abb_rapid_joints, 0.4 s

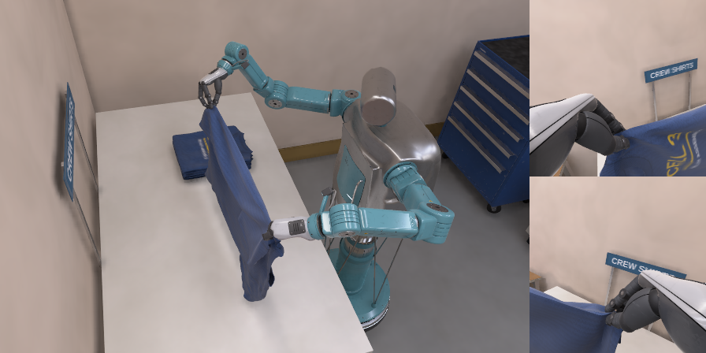R joints 90 26 -19 69 60 -91 25, 632 -223 1321, 14 54 -83, 97 8 22, 0, tips 14 35 125, 25 45 124, 4 50 125. L joints -24 121 44 73 135 -51 12, 576 389 1323, 23 -51 -83, -97 -8 -22, 0, tips 14 -35 125, 20 -49 125, 4 -49 125. Torso joints 331. Base. Camera 825 1092 2258, -21 -68 -70, -96 26 4
T_ROB_R: MoveAbsJ [90.5,26.4,-18.8,69.3,60.4,-90.6,25.5], vmax, fine, tool0;
T_ROB_R: g_MoveTo 0.0;
T_ROB_R: Set_thumb [13.6,34.5,125.2];
T_ROB_R: Set_index [25.1,45.1,123.9];
T_ROB_R: Set_middle [3.7,49.8,125.2];
T_ROB_L: MoveAbsJ [-24.3,120.8,43.6,72.8,135.3,-51.0,12.2], vmax, fine, tool0;
T_ROB_L: g_MoveTo 0.0;
T_ROB_L: Set_thumb [13.6,-34.6,125.3];
T_ROB_L: Set_index [19.5,-49.1,125.1];
T_ROB_L: Set_middle [3.5,-49.1,125.5];
Set_torso [331.3];
Set_base [0.0,0.0,0.0];

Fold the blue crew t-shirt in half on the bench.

T_ROB_R: MoveAbsJ [81.6,30.4,-16.1,83.1,62.9,-94.0,31.1], vmax, fine, tool0;
T_ROB_R: Set_thumb [17.1,57.6,116.7];
T_ROB_R: Set_index [20.0,36.0,119.8];
T_ROB_R: Set_middle [4.7,43.9,122.3];
T_ROB_L: MoveAbsJ [-16.6,113.1,38.1,85.6,127.8,-49.9,18.9], vmax, fine, tool0;
T_ROB_L: Set_thumb [17.5,-58.3,117.0];
T_ROB_L: Set_index [19.7,-35.2,119.5];
T_ROB_L: Set_middle [4.5,-42.1,121.8];
